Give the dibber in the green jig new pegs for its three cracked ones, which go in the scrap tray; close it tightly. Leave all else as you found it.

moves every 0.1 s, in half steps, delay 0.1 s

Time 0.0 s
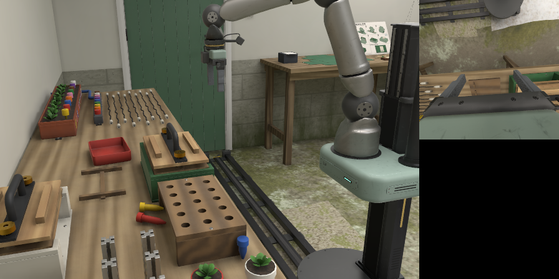C520 R506576592500600500526500404110e594500579

hold
R500496500
R500484500e500484500
R500470500e500466500
R500458500e500458500
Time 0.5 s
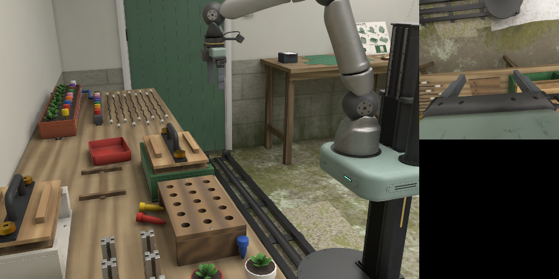C520 R506572592500600500527500404110e594497579

R500450500e500458500
R500450500e502458499
R500454500e500458500
R500460500e500458500
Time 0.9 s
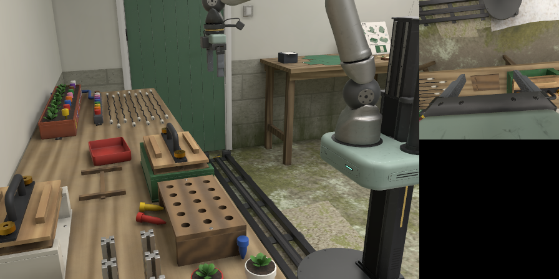C520 R506562592500600500526500404110e594489579

R501462502e500460500
R500462500e500462500
R500462500e498462501
R500464500e498460501
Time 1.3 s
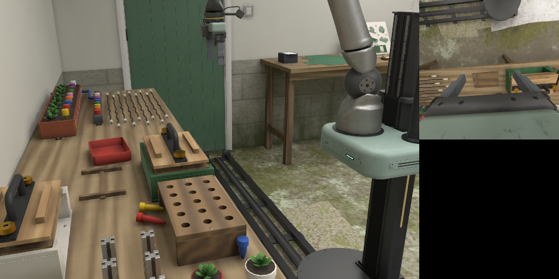C520 R506552592500600500527500404110e594478579

R500470500e497460500
R500484500e497474500
hold
hold
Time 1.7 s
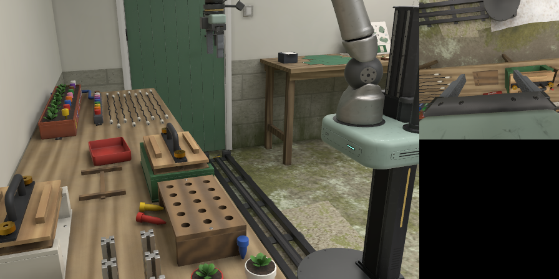C520 R506549592500600500526500404110e593473579

hold
hold
hold
B500504500
B500512500
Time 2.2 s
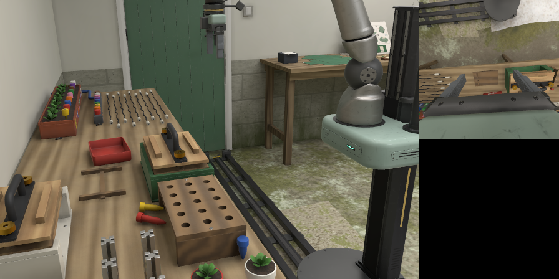C520 R506548591500600500526500404110e594473578

B500518500
B500515500
hold
hold
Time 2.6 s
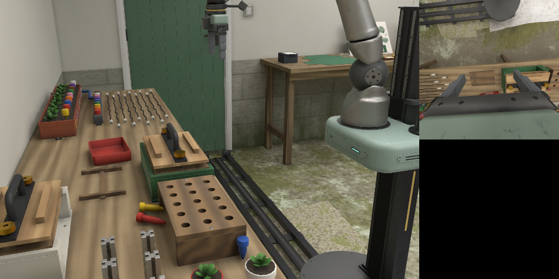C520 R507548585500600500527500404110e595473573

hold
hold
hold
R496504483500500500460
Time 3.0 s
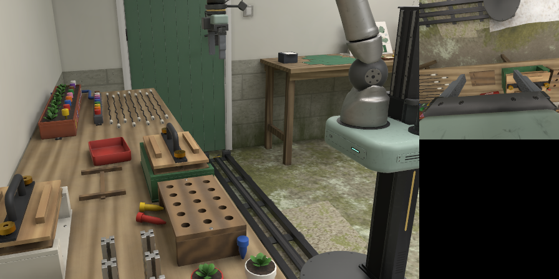C520 R507548586500600500526500404110e595473573

R488506460500502500460
R480508428500512500460
R473512401500524500474
R468514382500548500500
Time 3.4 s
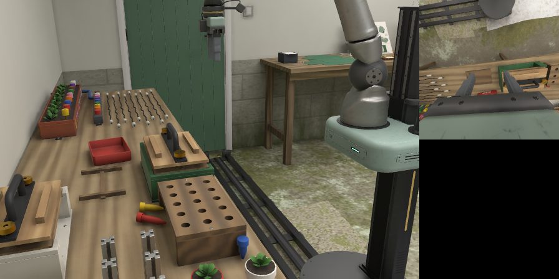C520 R503550571500600500517500401048e592474570

R466516376500570500500
R466520376500580500500
R467526377500584500500
R467532380498584501500
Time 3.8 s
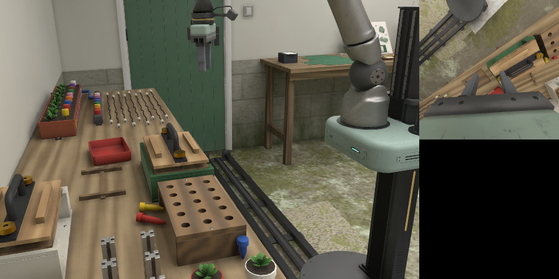C520 R497554547500600500468501405048e585477562

R465538381498582501500
R467548383500582500500
R466556388500584500500
R467566393498586501500
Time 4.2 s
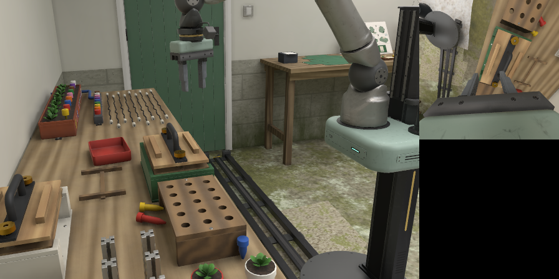C520 R489564521501600500418501443048e575486549

R469574402500586503500
R472576417501576502500
R477574434500560500500
R483558457498538501500
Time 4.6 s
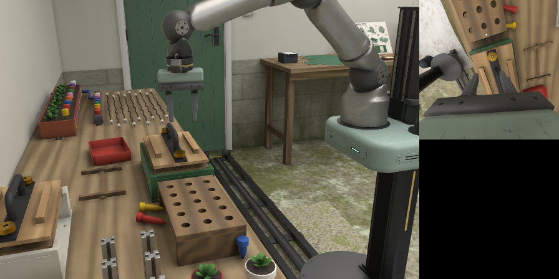C520 R482582499501600501400501504048e564503531

R491538476498518501500
R495518491
hold
hold
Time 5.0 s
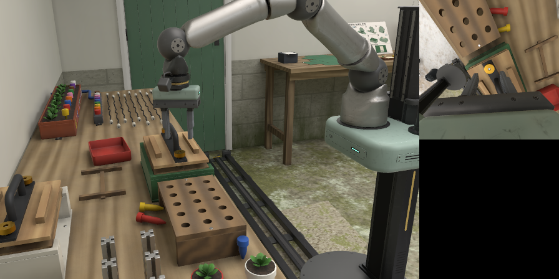C520 R481587495500600500401500513048e562506528

hold
hold
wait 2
R500516500500502500500
R499532498
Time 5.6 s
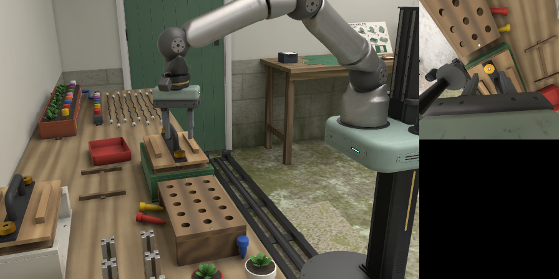C520 R481587495500600500401500513048e562506528

R499542498
R500542500
R500538500
R500528500
